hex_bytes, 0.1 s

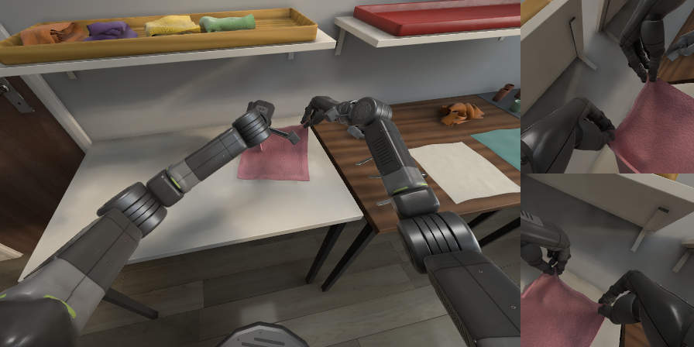R 147 402 597, -39 86 32, -29 -45 85, 0, tips 17 38 126, 23 51 126, 9 51 127, -12 47 122, -28 49 109. L 6 405 584, -7 85 51, -28 48 -83, 0, tips 14 -41 125, 20 -52 126, 5 -50 126, -12 -47 122, -28 -49 110. Base. Head 8 42. Camera 542, -1 74 67, 100 1 0

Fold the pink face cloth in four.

7FD807801819806802FFF8008008008008008008008008008008008008008008007F97F7803800800800FFF800800800800800800800800800800800800800800800800800800800800
